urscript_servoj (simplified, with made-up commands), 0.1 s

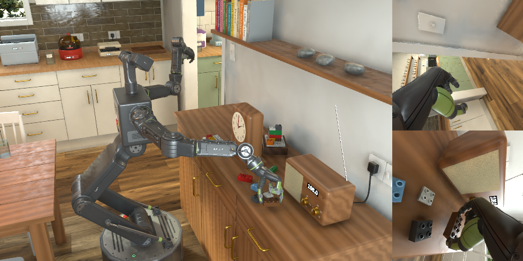R joints 111 82 -116 63 65 -49 -3, 442 -764 42, -17 -49 -85, 96 -28 -3, 39, tips 15 8 125, 15 82 125, 6 43 65, -10 41 58, -21 40 52. L joints 80 24 12 87 -23 -115 -55, 481 538 305, -8 61 -79, -99 -12 1, 26, tips 15 -18 124, 15 -75 126, 7 -43 74, -10 -40 66, -22 -39 59. Torso joints 331. Base. Camera -191 -1800 888, 27 87 -41, 95 -31 -2
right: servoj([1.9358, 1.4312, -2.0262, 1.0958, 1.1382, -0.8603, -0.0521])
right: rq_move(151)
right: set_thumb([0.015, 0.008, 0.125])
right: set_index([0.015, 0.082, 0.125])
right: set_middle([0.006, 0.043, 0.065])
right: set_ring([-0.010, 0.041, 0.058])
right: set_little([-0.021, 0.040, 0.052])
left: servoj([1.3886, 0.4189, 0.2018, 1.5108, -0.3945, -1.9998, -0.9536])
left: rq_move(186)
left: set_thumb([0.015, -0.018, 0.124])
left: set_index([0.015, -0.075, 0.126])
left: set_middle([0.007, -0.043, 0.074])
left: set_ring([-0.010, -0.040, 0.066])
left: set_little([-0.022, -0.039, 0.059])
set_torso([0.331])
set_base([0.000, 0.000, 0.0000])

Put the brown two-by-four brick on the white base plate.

right: servoj([1.9909, 1.5543, -1.9554, 1.3619, 1.1360, -0.9540, -0.1613])
right: rq_move(191)
right: set_thumb([0.016, 0.024, 0.123])
right: set_index([0.017, 0.067, 0.123])
right: set_middle([0.006, 0.044, 0.064])
right: set_ring([-0.010, 0.042, 0.057])
right: set_little([-0.021, 0.041, 0.052])
left: servoj([1.3884, 0.4187, 0.2019, 1.5100, -0.3945, -1.9988, -0.9530])
left: rq_move(187)
left: set_little([-0.021, -0.039, 0.059])
set_base([0.000, 0.000, -0.0001])
